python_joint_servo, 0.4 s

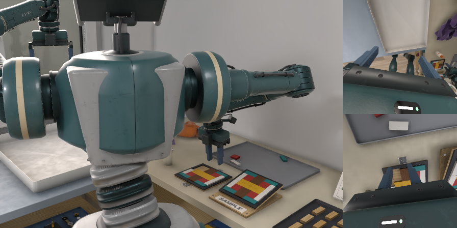R joints 81 82 -109 122 -115 70 -69, 332 -387 47, 6 -13 -99, -91 -42 0, 40. L joints 112 26 -91 71 -74 105 -133, 527 148 375, 0 0 -100, 0 -100 0, 110. Torso joints 397. Base. Camera -805 153 611, 91 -30 -30, -31 -95 1
right.servo_j([1.413, 1.439, -1.908, 2.129, -2.008, 1.222, -1.198])
right.gripper.move(0.040)
left.servo_j([1.960, 0.451, -1.582, 1.238, -1.286, 1.831, -2.317])
left.gripper.move(0.110)
torso.move(0.397)
base.move(0.000, 0.000, 0.000)

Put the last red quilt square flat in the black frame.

right.servo_j([1.425, 1.440, -1.849, 1.810, -1.764, 1.166, -1.636])
